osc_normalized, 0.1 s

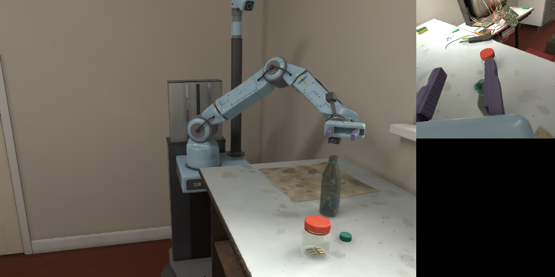R 669 251 1142, 76 -65 -1, -65 -76 -1, 52. Base. Camera 1479 -235 1367, -95 17 -25, 18 98 -1

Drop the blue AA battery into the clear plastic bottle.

[-0.103, 0.024, 0.060, 0.000, 0.000, 0.000, -1.00, 0.000, 0.000, 0.000]
